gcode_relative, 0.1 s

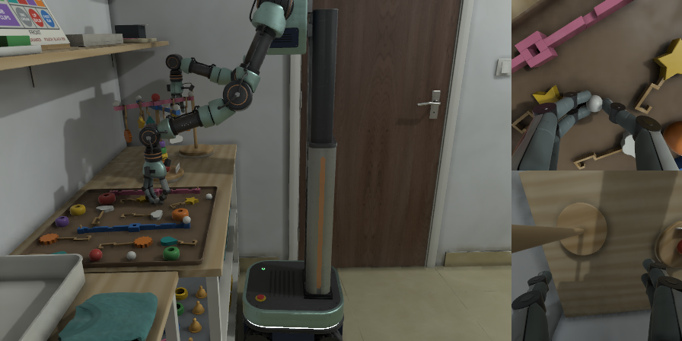R 542 -218 1038, 0 0 -100, 0 100 0, 126, tips 0 -75 146, 12 74 147, -12 74 147. L 485 370 841, 0 0 -100, -91 43 0, 13, tips 0 14 145, 12 -16 146, -12 -15 146. Base. Camera 39 1633 1390, 7 -94 -33, -100 -7 -2

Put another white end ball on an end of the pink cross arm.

T2 G91 G1 X0.1 Y-0.1 Z6.5 A0.0 B0.0 C0.0 S0.2
